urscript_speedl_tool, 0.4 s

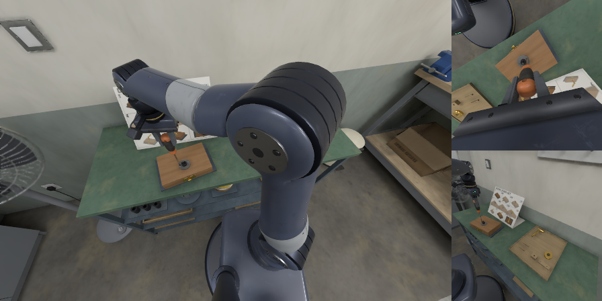R -199 410 322, 0 100 0, -100 0 -6, 31. Camera 1442, 0 82 57, 100 0 0

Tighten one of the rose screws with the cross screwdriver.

speedl(in_tool([0.001, 0.002, 0.000, -0.01, 0.01, 2.16]), a=5)
rq_move(205)
